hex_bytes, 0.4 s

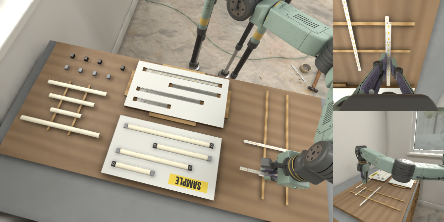R 343 649 51, 0 100 -1, -23 -1 -97, 9. Base. Camera 737, 3 93 37, 100 -3 0

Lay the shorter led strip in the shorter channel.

4654A07F0800800800F21800800800
